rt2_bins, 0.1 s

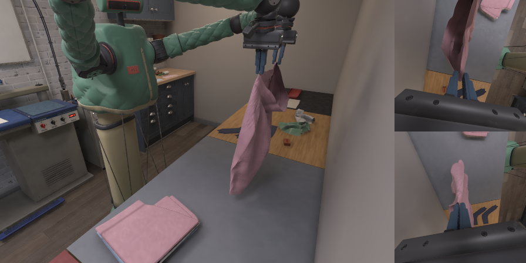R 850 -109 581, 0 17 -98, -100 0 0, 2. L 849 146 577, 0 -18 -98, -100 0 0, 11. Base. Camera 1043 -835 709, -46 76 -45, 85 52 0

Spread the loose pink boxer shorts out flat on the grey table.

0 128 128 128 128 128 128 254 128 128 128 128 128 128 242 128 128 128
